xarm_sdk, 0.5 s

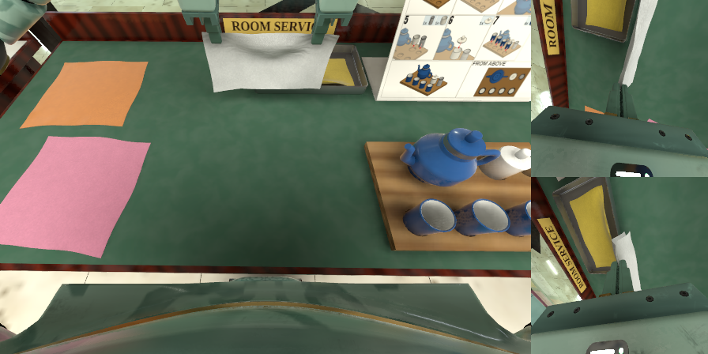R 599 -100 1005, 33 0 -94, -94 0 -33, 2. L 600 92 1006, 34 2 -94, -94 0 -34, 2. Base. Head 0 63. Camera 190 -1 1219, 45 0 -89, 0 -100 0
right.set_servo_cartesian([599.1, -99.7, 1004.7, -160.7, -0.2, -90.1])
right.set_gripper_position(15)
left.set_servo_cartesian([599.5, 92.3, 1006.5, -160.4, 1.1, -89.9])
left.set_gripper_position(15)
base.move(0.0, 0.0, 0.0)
head.move(-0.1, 63.0)

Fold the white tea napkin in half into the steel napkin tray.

right.set_servo_cartesian([598.7, -98.9, 1005.1, -160.6, -0.2, -90.0])
right.set_gripper_position(24)
left.set_servo_cartesian([599.3, 93.0, 1006.8, -160.3, 1.0, -89.8])
left.set_gripper_position(23)
base.move(0.2, -85.7, 0.2)
head.move(0.0, 62.9)
